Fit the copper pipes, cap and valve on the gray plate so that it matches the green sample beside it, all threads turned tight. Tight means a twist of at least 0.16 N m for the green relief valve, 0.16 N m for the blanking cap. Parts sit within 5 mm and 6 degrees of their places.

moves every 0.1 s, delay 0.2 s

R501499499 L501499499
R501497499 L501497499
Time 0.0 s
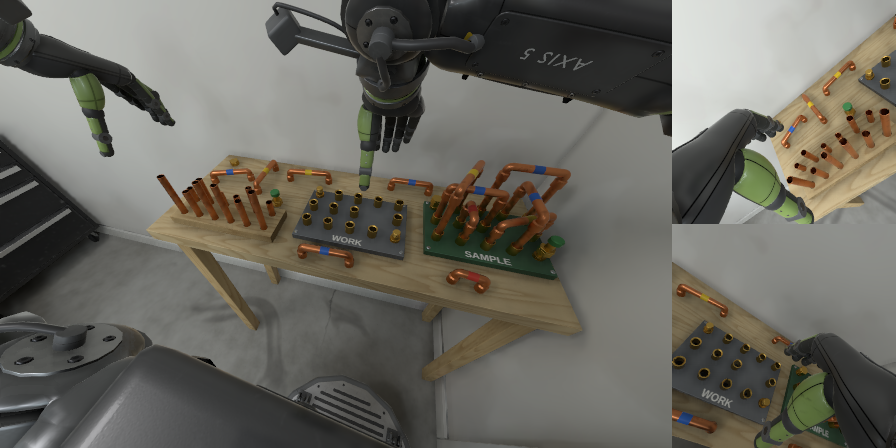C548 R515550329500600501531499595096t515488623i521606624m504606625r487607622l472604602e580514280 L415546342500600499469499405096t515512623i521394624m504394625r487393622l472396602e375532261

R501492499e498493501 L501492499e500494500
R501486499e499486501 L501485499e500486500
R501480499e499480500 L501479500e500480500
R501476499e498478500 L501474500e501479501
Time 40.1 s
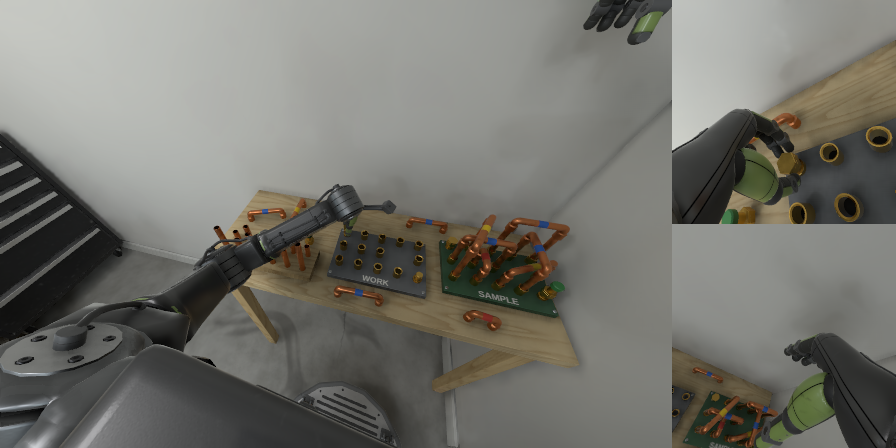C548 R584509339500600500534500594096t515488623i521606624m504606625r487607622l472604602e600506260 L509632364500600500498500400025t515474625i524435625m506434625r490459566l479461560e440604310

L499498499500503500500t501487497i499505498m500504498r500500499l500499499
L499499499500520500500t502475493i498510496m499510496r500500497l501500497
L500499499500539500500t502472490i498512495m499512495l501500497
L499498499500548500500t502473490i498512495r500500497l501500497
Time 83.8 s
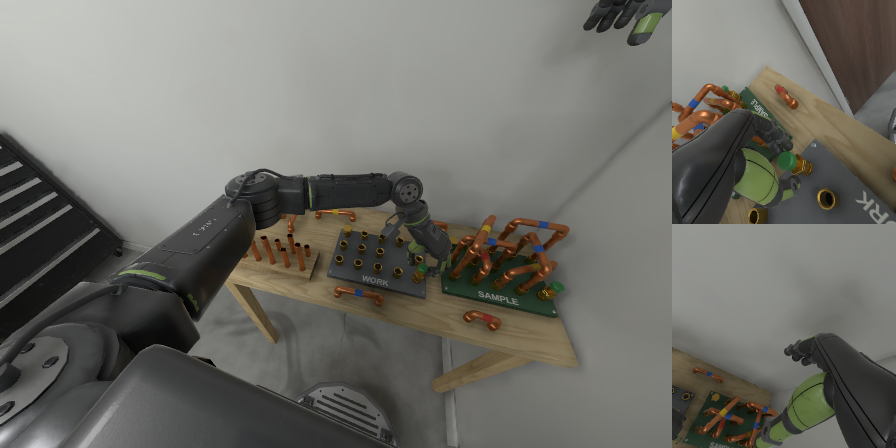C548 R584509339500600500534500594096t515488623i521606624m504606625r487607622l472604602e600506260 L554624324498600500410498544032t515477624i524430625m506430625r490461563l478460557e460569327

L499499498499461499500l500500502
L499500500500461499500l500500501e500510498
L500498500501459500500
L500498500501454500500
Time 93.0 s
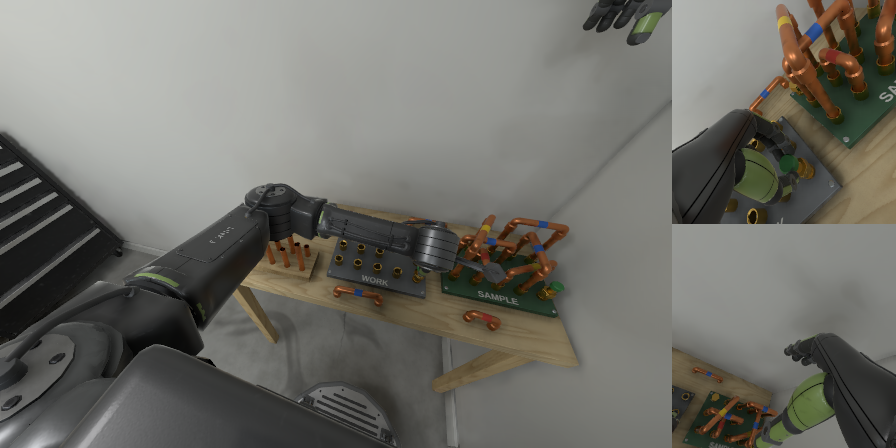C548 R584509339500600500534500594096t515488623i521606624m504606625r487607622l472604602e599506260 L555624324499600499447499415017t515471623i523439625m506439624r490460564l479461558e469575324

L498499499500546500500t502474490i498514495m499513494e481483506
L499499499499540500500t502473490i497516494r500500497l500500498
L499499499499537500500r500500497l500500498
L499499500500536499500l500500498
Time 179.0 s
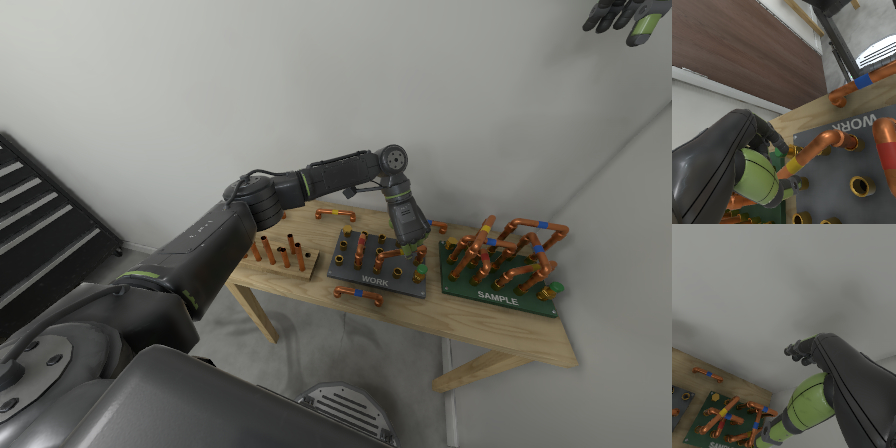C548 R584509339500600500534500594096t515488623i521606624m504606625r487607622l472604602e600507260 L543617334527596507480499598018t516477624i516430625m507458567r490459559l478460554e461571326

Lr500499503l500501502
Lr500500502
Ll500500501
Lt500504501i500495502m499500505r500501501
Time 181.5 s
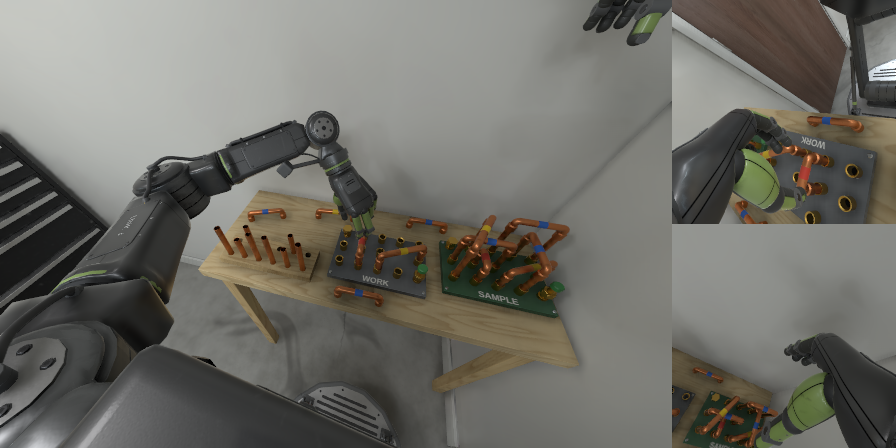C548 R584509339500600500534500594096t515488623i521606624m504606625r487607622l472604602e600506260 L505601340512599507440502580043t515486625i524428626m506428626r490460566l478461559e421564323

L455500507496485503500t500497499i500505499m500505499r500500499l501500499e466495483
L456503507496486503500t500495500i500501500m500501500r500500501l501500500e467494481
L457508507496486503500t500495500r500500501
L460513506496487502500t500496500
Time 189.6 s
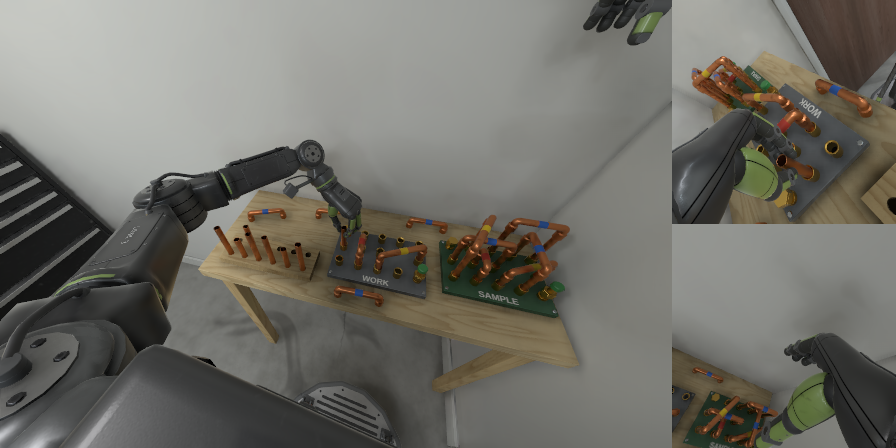C548 R584509339500600500534500594096t515488623i521606624m504606625r487607622l472604602e600506260 L505620351503600497413504549007t515467624i524444625m505445625r490457556l478458551e424571322

Lt501500500i499500500m501500500
Lt500502500i500498500m501498500
L500497499t500504500i500496500m500495500
L499488499t500510500i501488500m500487500r500501502l500501501
L498477499i500488500m500487500r500504504l501503503
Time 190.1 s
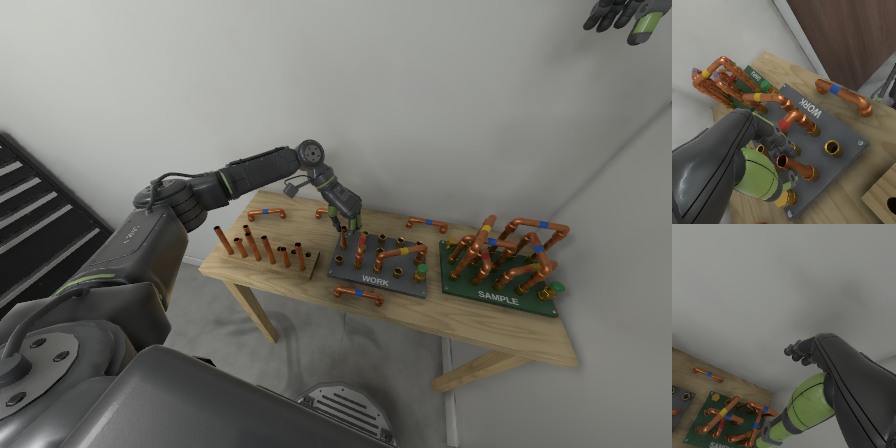C548 R584509339500600500534500594096t515488623i521606624m504606625r487607622l472604602e600506260 L505620351503600497413504549012t515469624i524442625m506442625r490457556l478458551e424571323

L493473499t500504500i499492500m500492500r500501505l500501504
L485475499i499498500r500501503l500501503e490487499
L470481500500499501500r500499504l501501505e479487494
L457486501
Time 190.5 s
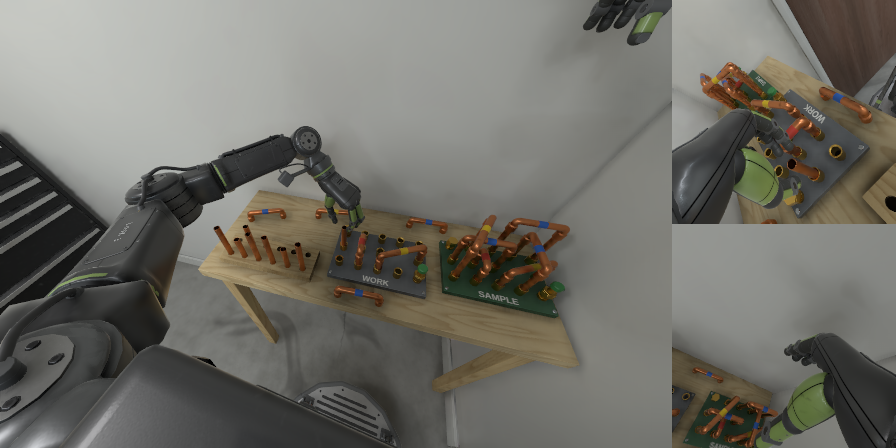C548 R584509339500600500534500594096t515488623i521606624m504606625r487607622l472604602e600506260 L503611351503600497413504549031t515477624i524430625m506430625r490459560l478460554e423568323

L450492501500500500500r500499503l501500504
L449495501r500500502
L450499501
L450501501r500501501
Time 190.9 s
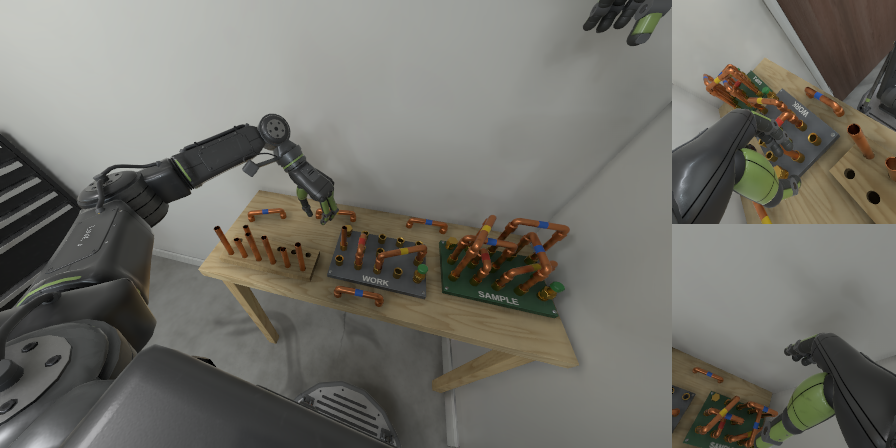C548 R584509339500600500534500594096t515488623i521606624m504606625r487607622l472604602e600506260 L484606351503600498412504548030t515476624i524431625m506430625r490458564l479461559e411564318

L450503501r500501501e476495482
L451504501e478494482
L451505501
L452507501
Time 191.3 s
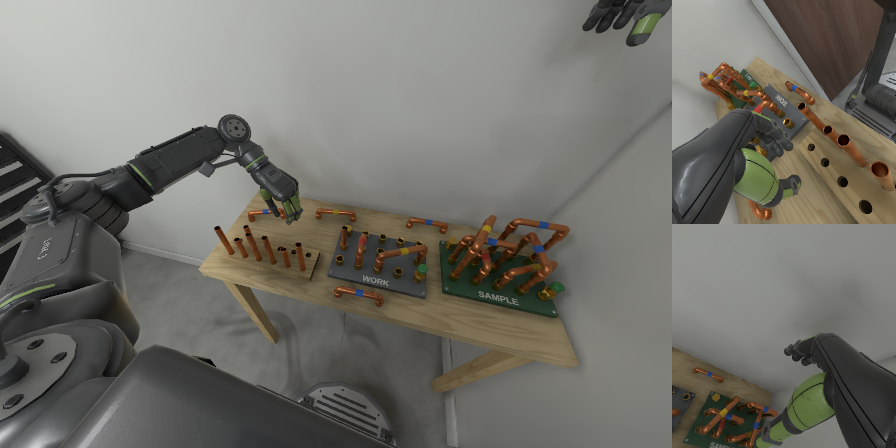C548 R584509339500600500534500594096t515488623i521606624m504606625r487607622l472604602e600507260 L462607352503600498412504548030t515476624i524431625m506430625r490459565l479461560e399563309

L456509501500499501500
L462511501
L473511500
L485509500
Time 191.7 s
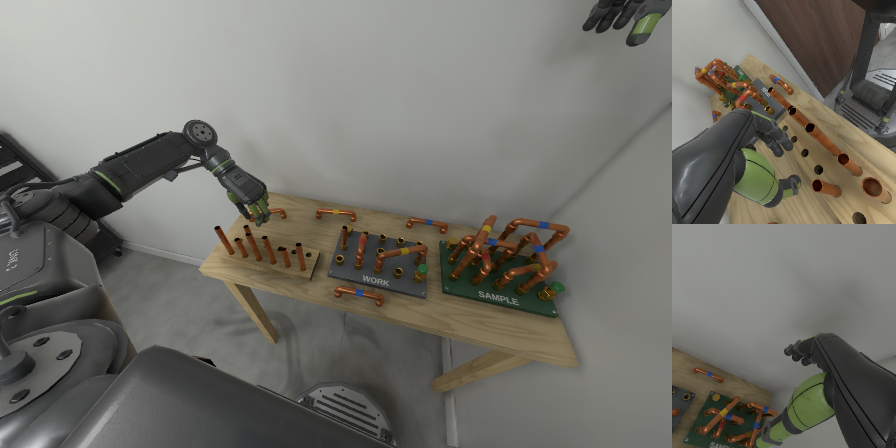C548 R584509339500600500534500594096t515488623i521606624m504606625r487607622l472604602e601507260 L442611353503600498412504547030t515476624i524431625m506430625r490459566l479461560e391562302

L494505499
hold
hold
hold
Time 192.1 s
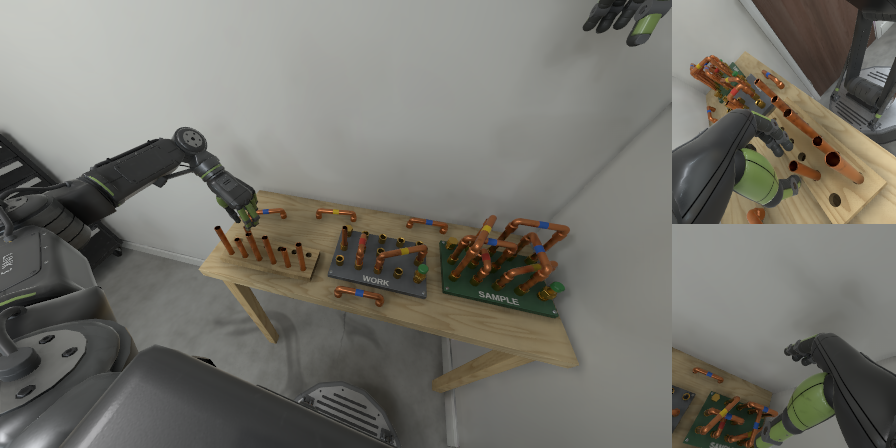C548 R585509340500600500534500594096t515488623i521606624m504606625r487607622l472604602e601507260 L435615353503600497412504547030t515476624i524431625m506430625r490459566l479461560e389563300

hold
hold
hold
L502498499
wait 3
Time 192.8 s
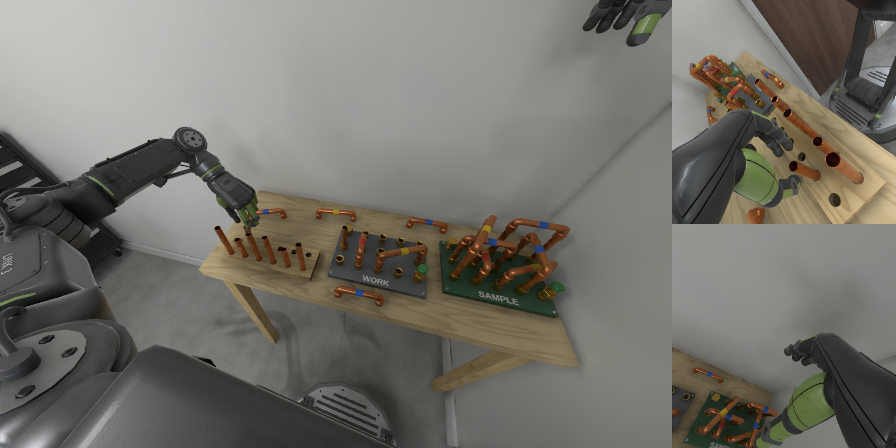C548 R585509339500600500534500594096t515488623i521606624m504606625r487607622l472604602e601507260 L436615353502600497412503547030t515476624i524431625m506430625r490459566l479461560e390563300

L501509498500501499500t500496500i500504500m500504500
L501518499
L501518499t500496500i500504500m500504500
L501512499t500497500i500504500m500504500
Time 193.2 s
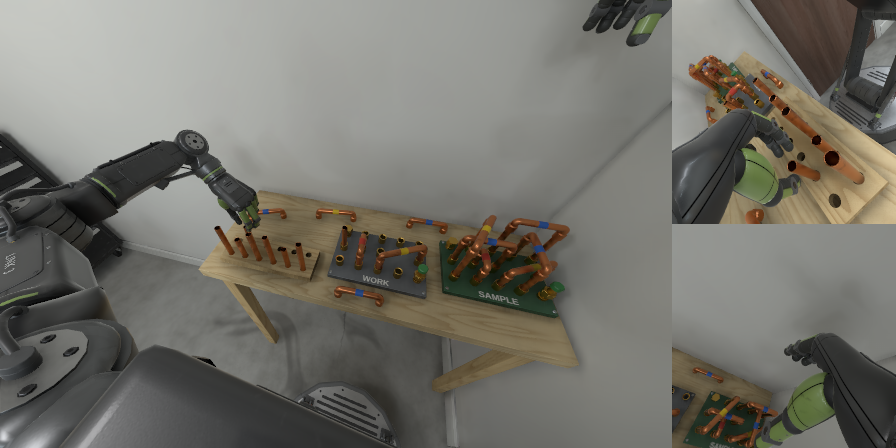C548 R584509339500600500534500594096t515488623i521606624m504606625r487607622l472604602e601507260 L436618353503600497412504548026t515474624i524433625m506432625r490459566l479461560e390563300

L501505498t500497500i500504500m500504500
Lt500497500i500504500m500504500
Lt500497500i500504500m500504500
Lt500497500i500504500m500504500
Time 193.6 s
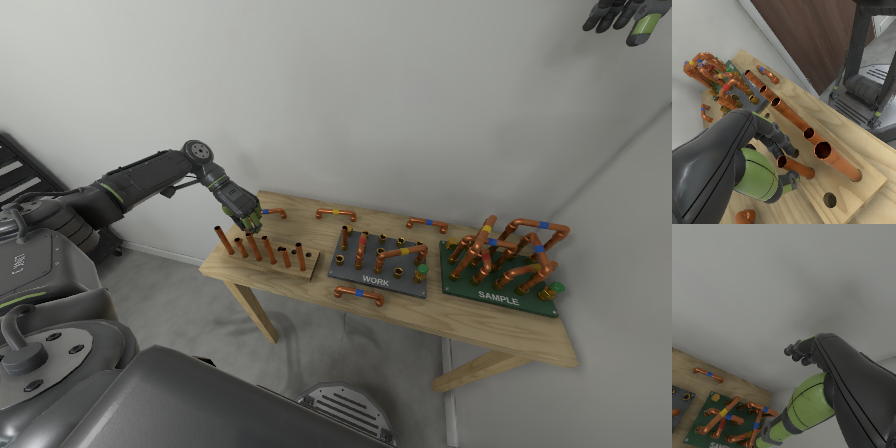C548 R584509339500600500534500594096t515488623i521606624m504606625r487607622l472604602e601507260 L436622353503600497412504548017t515470624i524438625m506438625r490459566l479461560e390565300

L500499499t500496500i500505500m500504500
Lt500501500i500505500m500504500
Lt500502500i500501500m500504500
Lt500495499i499502499m500500499
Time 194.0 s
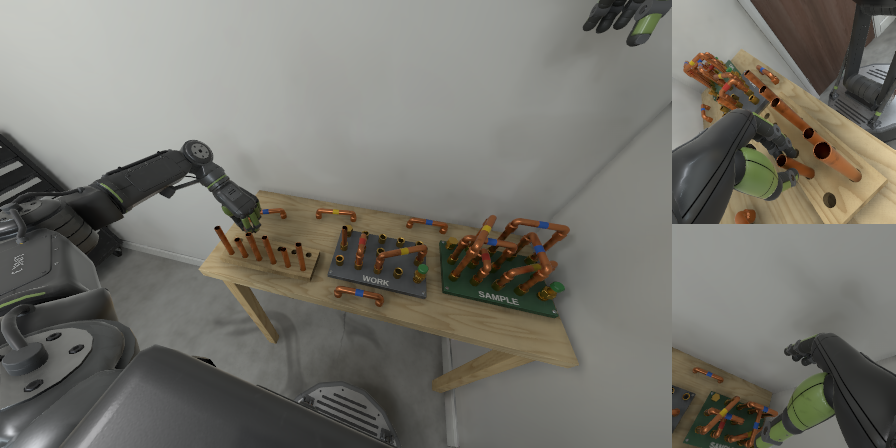C548 R584509339500600500534500594096t515488623i521606624m504606625r487607622l472604602e601507260 L436622353503600497412504548010t515468624i524443626m506443625r490459566l479461560e390565301

Lt501486496i499503498m500501498r500500498l500500498
Lt501485496i499504498m500502498r500500497
Lt501488497i499506498m500505498r500500497l501500497
Lr500500497
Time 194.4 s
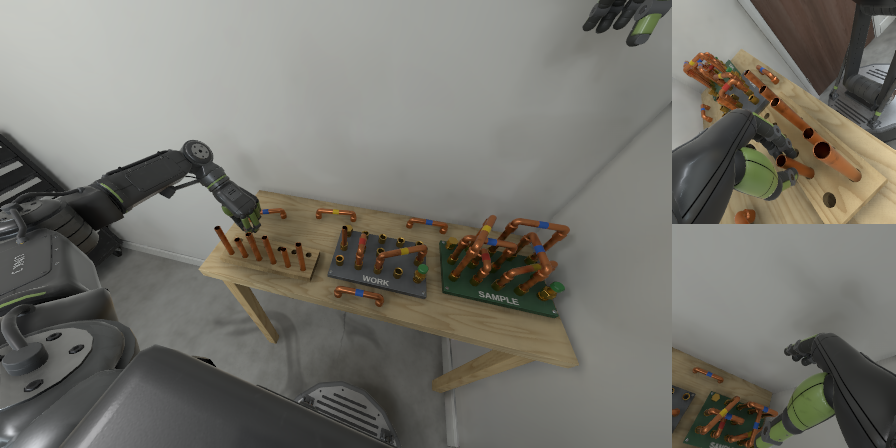C548 R584509339500600500534500594096t515488623i521606624m504606625r487607622l472604602e601507260 L436623353503600497412504548008t515466624i524443625m506442624r490459564l479461559e390565301

L501496499i499507498m500506498r500500497l501499497
L501487499r500500497
L502476498
L511471496501498500500t502489496r500499497l500500498
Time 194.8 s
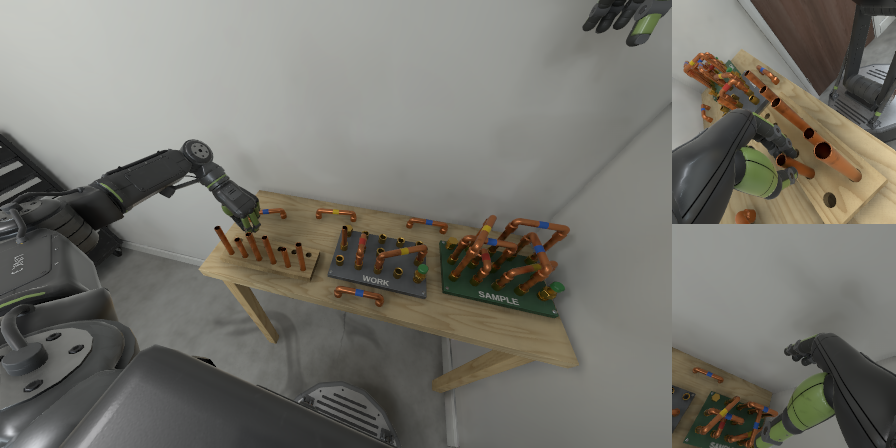C548 R584509339500600500534500594096t515488623i521606624m504606625r487607622l472604602e601507260 L436622353503600497412504548008t515466624i524443625m506443625r490459561l479460555e390565301

L522472493500497500500e499491500
L534475490500496500500e502492504
L543477488500494500500r499499498l500499498
L547479487500493500500
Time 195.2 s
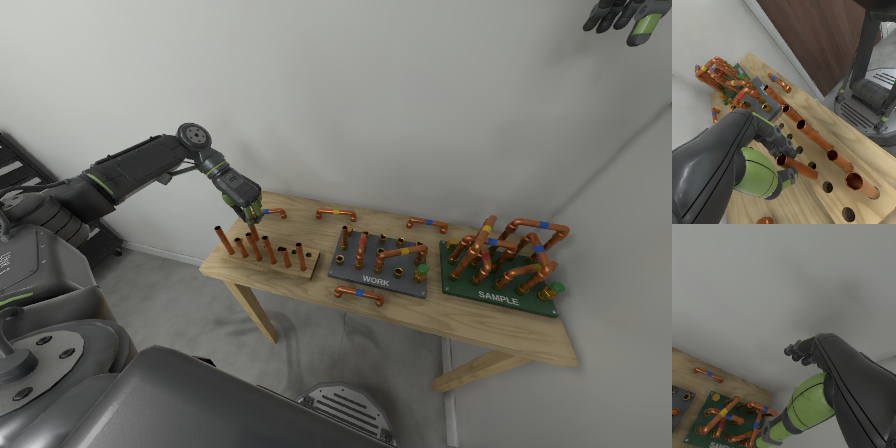C548 R585509339500600500534500594096t515488623i521606624m504606625r487607622l472604602e601507260 L442610352503600498411504545008t515466624i524443625m506443625r490459558l479460553e390562300

L548481487500493499500
L549484487500493499500
L549485487500493500500t502488496r500499499l500499499
L549486487500493500500e516497516
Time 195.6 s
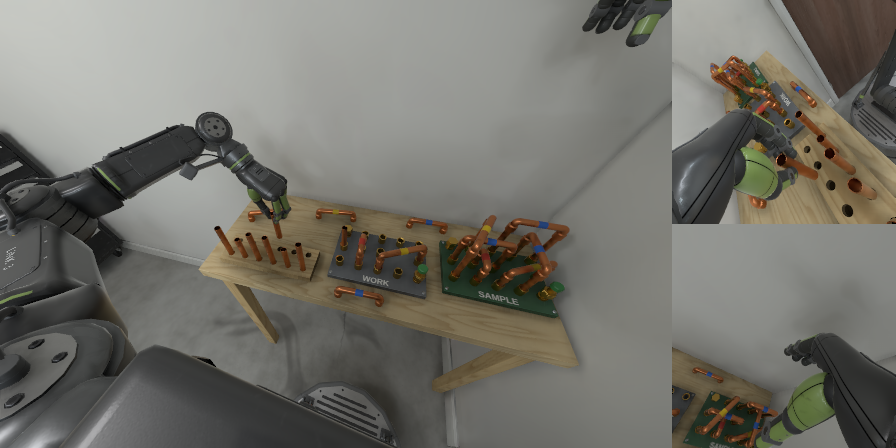C548 R584509340500600500534500594096t515488623i521606624m504606625r487607622l472604602e601507260 L466601346503600498406504535008t515466624i524443625m506443625r490458556l478459551e393561304

L550487486500493499500t502487496i498507497m499506497r500499500
L550488486500493499500i498508497
L550489486500493500500t502486495m500507497
L550490486500493500500t502485495i498509497
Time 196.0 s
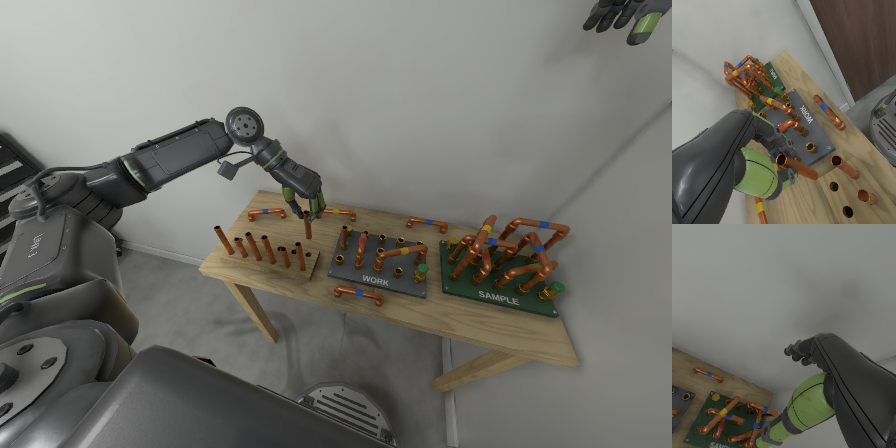C548 R584509339500600500534500594096t515488623i521606624m504606625r487607622l472604602e600506260 L487596341503600498403504525007t515465624i524443625m506443624r490457556l478458550e401560312

L550491487500493499500e530496519
L549492487500493499500e534493519
L549494486501493500500
L550496486501493500500
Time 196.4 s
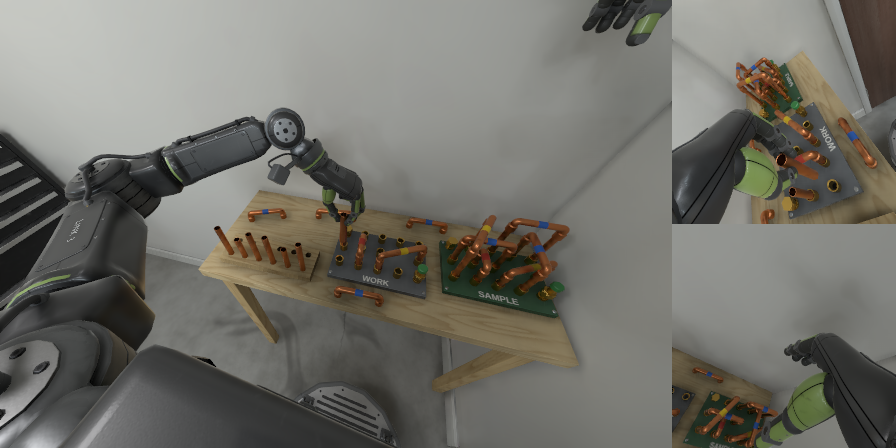C548 R584509339500600500534500594096t515488623i521606624m504606625r487607622l472604602e600507260 L509593336503600499401504515007t515465624i524443625m507443625r490457556l478458550e414558320

L550497486500493499500
L549503487500493499500
L546508488500493500500e540498509
L535514490500495500500
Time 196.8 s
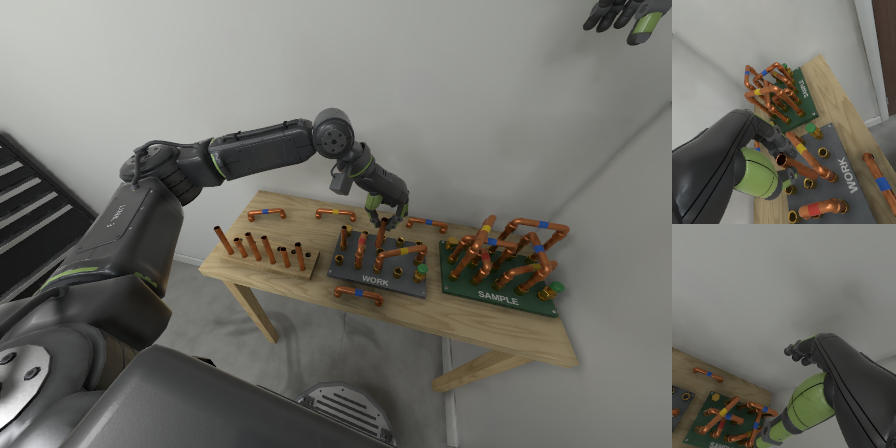C548 R584509339500600500534500594096t515488623i521606624m504606625r487607622l472604602e600506260 L528592331503600499400503506007t515465624i524443625m507443625r490457556l478458550e427557326

L523521493501496499500
L511531496
L502535499
L498530500
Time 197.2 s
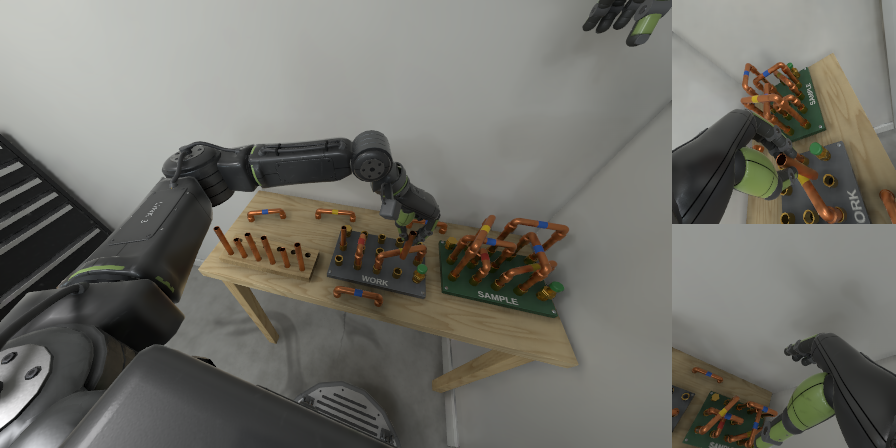C548 R584509339500600500534500594096t515488623i521606624m504606625r487607622l472604602e600507260 L543603328503600500400503498007t515465624i524443625m507443625r490457556l478458550e441561328

L498520499
L499510499500500500500
hold
hold
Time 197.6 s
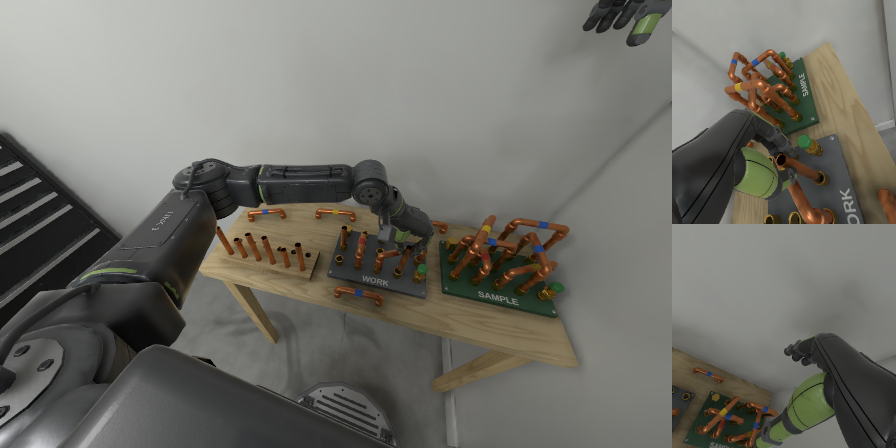C548 R584509339500600500534500594096t515488623i521606624m504606625r487607622l472604602e600507260 L543612328504600500400504498007t515465624i524443625m507443625r490457556l478458550e441566327

L499498499
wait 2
L498499499
L497499500
hold
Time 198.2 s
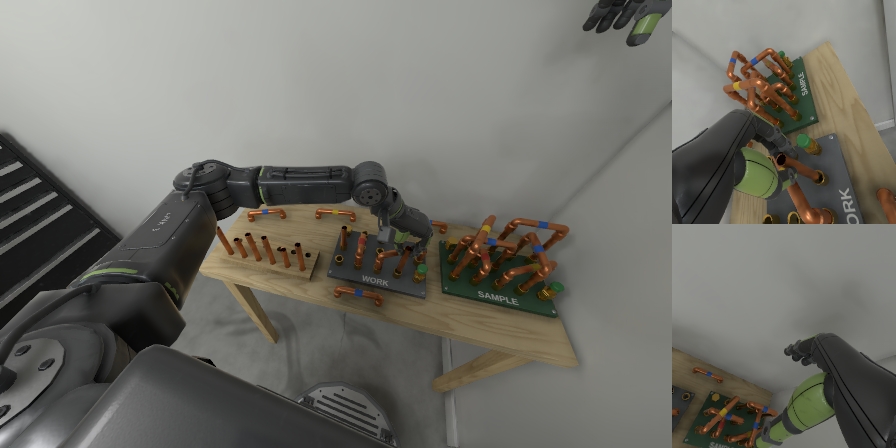C548 R584509339500600500534500594096t515488623i521606624m504606625r487607622l472604602e600507260 L543613328503600500400503498007t515465624i524443625m507443625r490457556l478458550e441566327

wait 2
L499499498
L498501497500500499500
L498503497
L498504498
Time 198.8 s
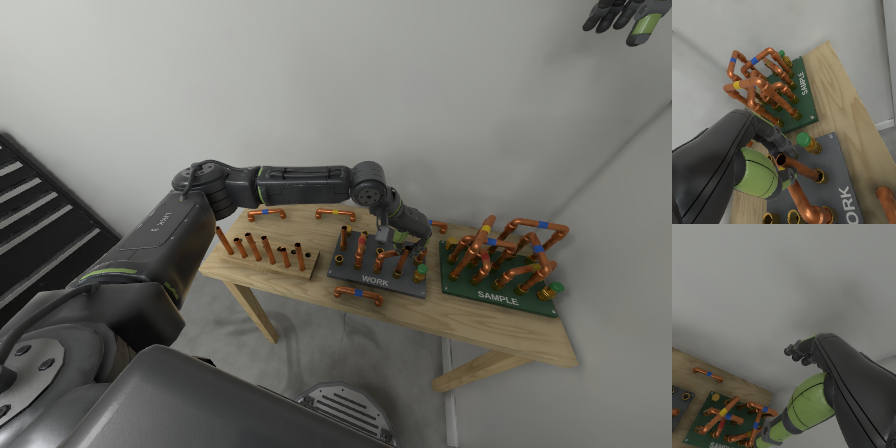C548 R584509339500600500534500594096t515488623i521606624m504606625r487607622l472604602e600507260 L542613328504600500400504498007t515465624i524443625m507443625r490457556l478458550e440567327

L499504499
L499504499
L500504499
L500505499
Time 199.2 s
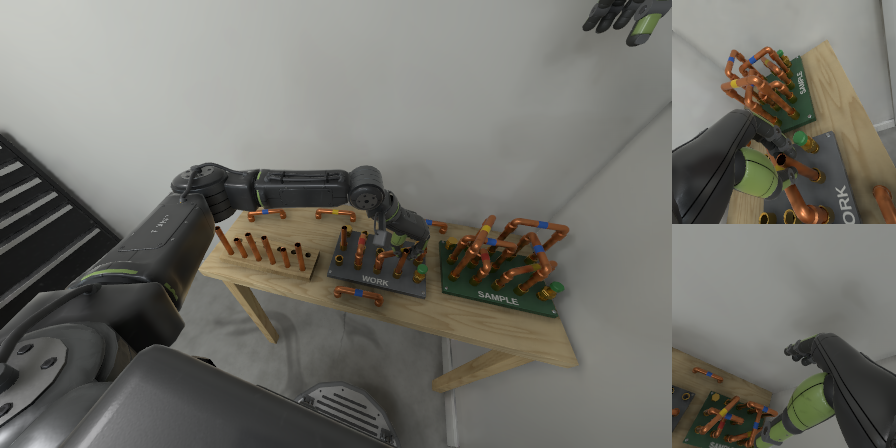C548 R584509339500600500534500594096t515488623i521606624m504606625r487607622l472604602e600507260 L542615328504600500400504498007t515465624i524443625m507443625r490457556l478458550e440568327

L499505499
L499504499
L499504499e499500500
L499504499
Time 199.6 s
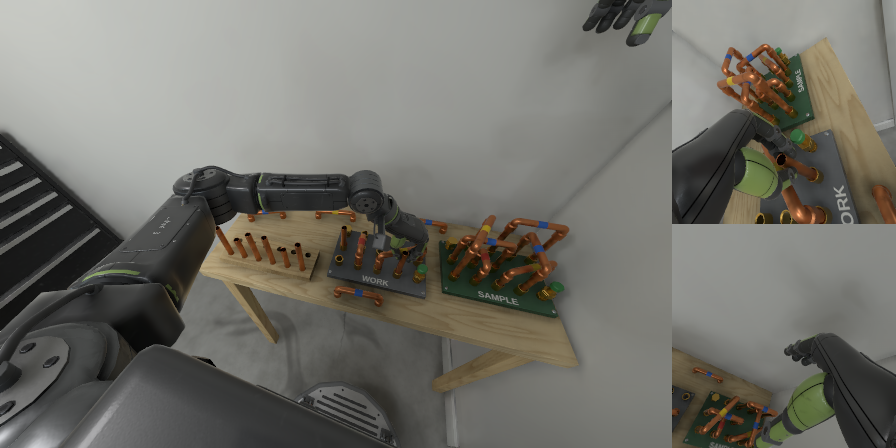C548 R584509339500600500534500594096t515488623i521606624m504606625r487607622l472604602e600507260 L542617327504600500400504498007t515465624i524443625m507443625r490457556l478458550e440569327

L500504499
L500504499
L499503499
L499501499
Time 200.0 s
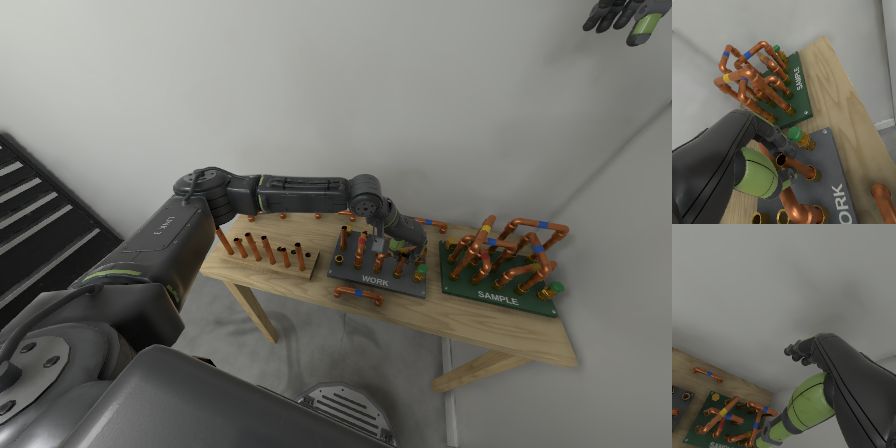C548 R584509339500600500534500594096t515488623i521606624m504606625r487607622l472604602e600507260 L542620327504600500400504498007t515465624i524443625m507443625r490457556l478458550e440570327

hold
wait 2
Lt502489497i498507498m499506498
Lt501496499i499502499m500502499
Lt500501500i500499500m500499500
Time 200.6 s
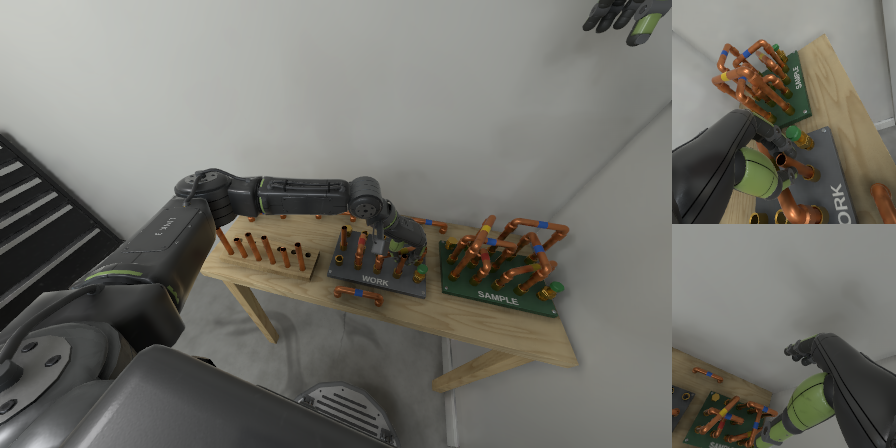C548 R584509339500600500534500594096t515488623i521606624m504606625r487607622l472604602e600507260 L542620328504600500400504498007t515465624i524443625m507443625r490457556l478458550e440570327

L499498499t500503500i500497500m501496500
L499487499t500505500i500495500m500495500
L497474499501501499500t500510500i500487499m500488500r500502504l500502504
L490469499502505499500t500507500i500490500r500501503l500501503
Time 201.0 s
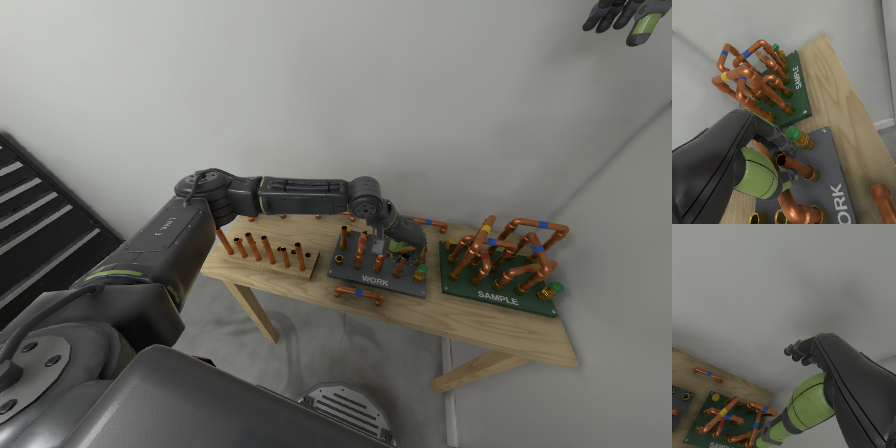C548 R584509339500600500534500594096t515488623i521606624m504606625r487607622l472604602e600507260 L542620327504600500400504498013t515468624i524441626m507441625r490457556l478458550e440569327

L482472500503509500500m500494500r500502506l501502505
L475477501505514500500i500499500r500500504l501501502
L471482501505517500500r500500504l500500502
L469486501505517499500r500500502l500500502
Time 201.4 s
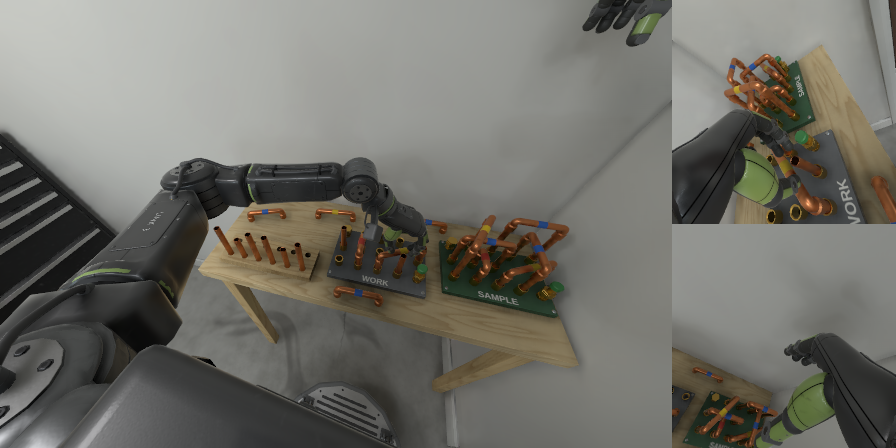C548 R584509339500600500534500594096t515488623i521606624m504606625r487607622l472604602e600507260 L538609328505600502400505506030t515476624i524430625m506431625r490459560l478460554e436565327

L469488501506517498500r500500502
L469490501506518498500r500500502e477496493
L469492501505518498500l500500502
L469493501505518498500r500501501
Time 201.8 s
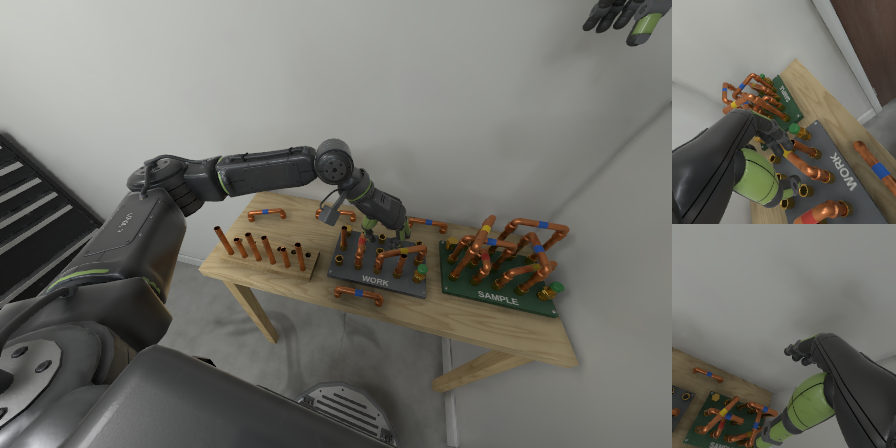C548 R584509339500600500534500594096t515488623i521606624m504606625r487607622l472604602e600507260 L525602329508599509405505531031t515476624i524431625m506431625r490459564l478460557e425563324

L469494501505517498500r500501501l501500501
L469495502505517497500l501500501
L469496502505518497500
L469496502505518497500
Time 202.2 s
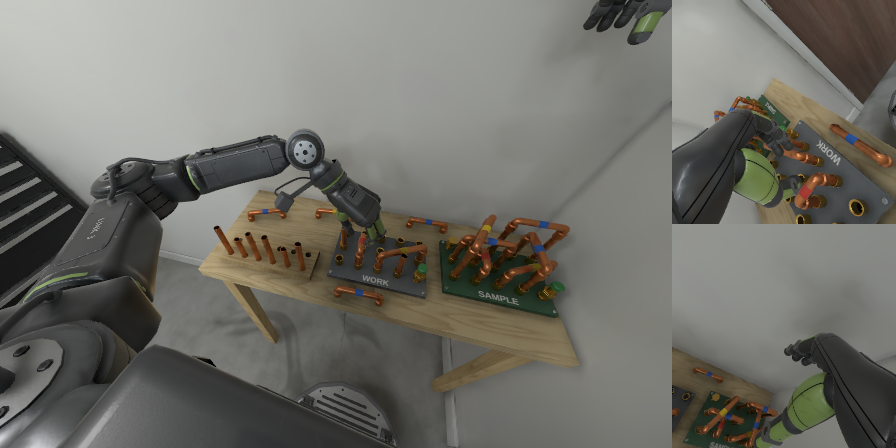C548 R584509339500600500534500594096t515488623i521606624m504606625r487607622l472604602e600506260 L512599330515598514417505556031t515476624i524431625m506431625r490460566l478460559e414562320

L469498502504518496500
L470499502504517496500
L470500502504517496500e486499490
L469501502503518496500e488499491
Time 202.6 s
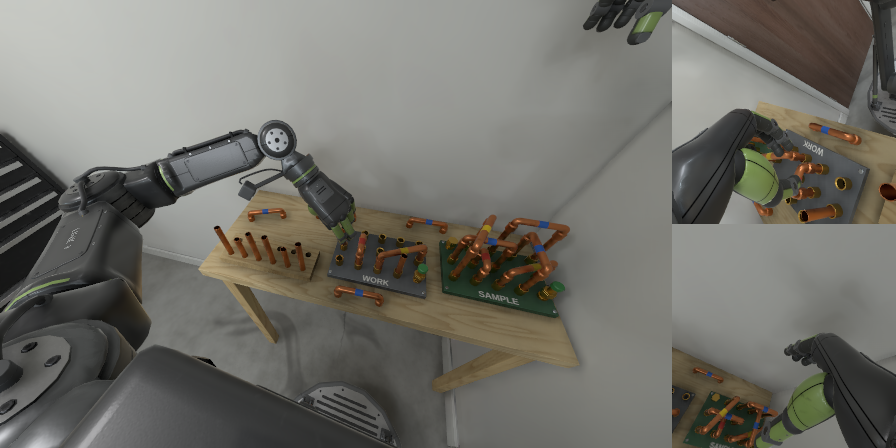C548 R584509339500600500534500594096t515488623i521606624m504606625r487607622l472604602e600506260 L498598331525596515435505576031t515476624i524431625m506431625r490460566l479460560e406563315

L469503502503518495500e489501491
L470505503503518495500e489502491
L470507503502518495500e492502493
L470511502501517495500
